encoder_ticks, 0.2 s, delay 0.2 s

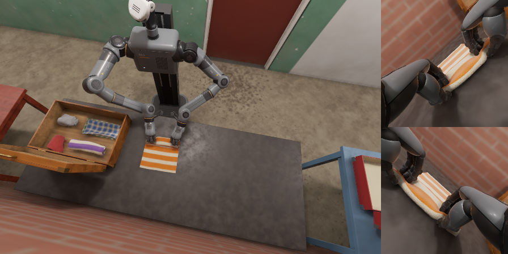R joints 84 36 -124 110 2 -67 134, 526 10 784, 32 6 -95, 94 14 32, 16, tips 17 27 124, 25 60 126, 6 60 125, -14 62 121. L joints 9 56 -49 116 -7 -39 65, 530 155 784, 30 -9 -95, -91 27 -31, 15, tips 17 -29 123, 25 -61 124, 6 -60 124, -14 -60 121. Torso joints 619. Base. Camera 928 272 1999, -39 -1 -92, -8 100 3
3005,2457,638,3303,2075,1288,3570,16,17,27,124,25,60,126,6,60,125,-14,62,121,2151,2683,1492,3371,1964,1600,2784,15,17,-29,123,25,-61,124,6,-60,124,-14,-60,121,619,0,0,2048

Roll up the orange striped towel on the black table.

3002,2455,637,3292,2077,1299,3568,0,18,49,118,23,45,121,6,52,122,-13,51,121,2160,2676,1486,3358,1973,1600,2780,0,17,-35,124,25,-55,124,6,-55,125,-13,-52,121,618,0,0,2048
